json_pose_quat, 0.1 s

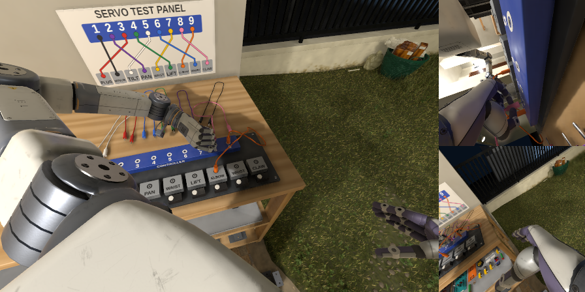R 426 -143 106, -21 82 -53, 98 15 -15, 96, tips 15 -12 123, 21 106 124, 4 106 125, -13 107 122, -28 104 102. L 425 325 58, 73 -54 -42, 59 81 0, 1, tips 19 -35 106, 19 -57 108, 7 -45 63, -10 -43 56, -22 -42 51. Base. Head 40 50. Camera 109 49 526, 49 41 -77, 64 -77 0
{"right": {"position": [0.426, -0.143, 0.106], "rotation": [0.407, -0.596, -0.640, -0.263], "gripper": 0.096, "thumb": [0.015, -0.012, 0.123], "index": [0.021, 0.106, 0.124], "middle": [0.004, 0.106, 0.125], "ring": [-0.013, 0.107, 0.122], "little": [-0.028, 0.104, 0.102]}, "left": {"position": [0.425, 0.325, 0.058], "rotation": [0.513, 0.259, 0.801, -0.169], "gripper": 0.001, "thumb": [0.019, -0.035, 0.106], "index": [0.019, -0.057, 0.108], "middle": [0.007, -0.045, 0.063], "ring": [-0.010, -0.043, 0.056], "little": [-0.022, -0.042, 0.051]}, "base": [0.000, 0.000, 0.000], "head": [0.696, 0.874]}

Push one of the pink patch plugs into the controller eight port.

{"left": {"position": [0.424, 0.325, 0.055], "rotation": [0.512, 0.259, 0.801, -0.169], "gripper": 0.000, "thumb": [0.019, -0.040, 0.104], "index": [0.020, -0.052, 0.105], "ring": [-0.011, -0.042, 0.056], "little": [-0.021, -0.042, 0.051]}, "head": [0.694, 0.873]}
